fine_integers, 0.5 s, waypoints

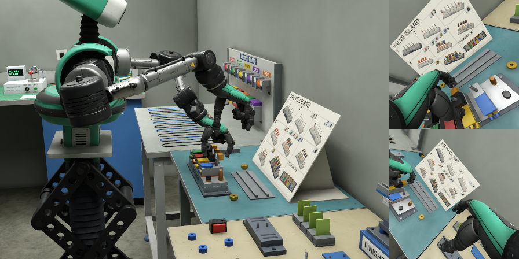R 399 -305 254, 1 -1 -100, 94 35 1, 82, tips 15 -2 124, 24 95 126, 7 95 125, -10 40 66, -21 39 59. L 415 -30 97, -2 1 -100, -100 4 2, 60, tips 16 -8 124, 24 -83 126, 7 -83 126, -10 -41 65, -22 -39 59. Base. Camera 78 -1557 582, 16 95 -25, 98 -17 -2
39870,-30464,25395,17841,25719,1,8245,1522,-219,12447,2381,9516,12568,659,9537,12512,-977,4045,6607,-2119,3870,5950,41517,-2988,9671,21766,-22561,-245,5951,1557,-838,12442,2355,-8258,12573,673,-8319,12575,-1012,-4097,6512,-2154,-3874,5929,0,0,0

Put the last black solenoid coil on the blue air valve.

39856,-30458,25413,17840,25716,3,8279,1534,-292,12447,2378,9534,12565,660,9518,12511,-979,4049,6605,-2097,3860,5946,41227,2760,15670,21167,-23155,-209,5701,1540,-1020,12443,2351,-8265,12575,668,-8391,12576,-1012,-3995,6583,-2094,-3883,5912,11,3,1
